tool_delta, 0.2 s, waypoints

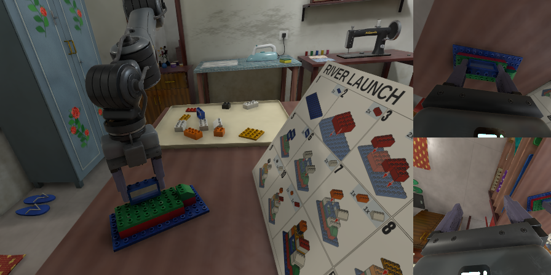R -483 139 384, 0 100 0, 94 0 35, 94. L -156 286 369, 0 100 0, 90 0 43, 63. Base. Camera 351, -4 45 89, 100 9 0

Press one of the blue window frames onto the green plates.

R500500500 L502500506500500500489 B500500500
